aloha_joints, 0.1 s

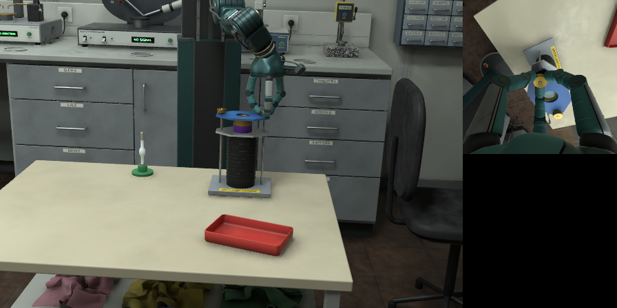R joints -5 44 51 38 -108 75, 572 107 230, 1 0 -100, 46 -89 1, 17, tips 0 -15 152, 14 8 151, -16 9 152. Torso joints 774. Base. Camera 2146 -160 602, -95 11 -30, 10 99 3
[-0.084, 0.762, 0.886, 0.667, -1.878, 1.302, 0.12, 0.000, -0.015, 0.152, 0.014, 0.008, 0.151, -0.016, 0.009, 0.152, 0.774, 0.000, 0.000, 0.000]

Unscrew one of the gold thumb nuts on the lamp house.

[-0.087, 0.803, 0.807, 0.640, -1.916, 1.198, 0.10, 0.000, 0.011, 0.136, -0.015, -0.008, 0.128, 0.017, -0.010, 0.127, 0.774, 0.000, 0.000, 0.000]
